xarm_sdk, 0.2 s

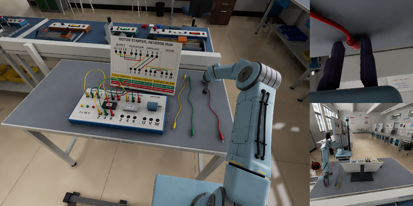R 807 -24 816, 56 7 -82, -12 99 0, 24. Base. Head 8 50. Camera 16 195 1479, 64 9 -77, 14 -99 0
arm.set_servo_cartesian([806.7, -24.4, 816.4, 179.8, 34.6, -173.3])
arm.set_gripper_position(279)
base.move(0.0, 0.0, 0.0)
head.move(8.0, 49.9)

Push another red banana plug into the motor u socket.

arm.set_servo_cartesian([807.0, -25.3, 816.4, 179.8, 34.6, -173.3])
arm.set_gripper_position(0)
base.move(0.0, -0.1, 0.0)
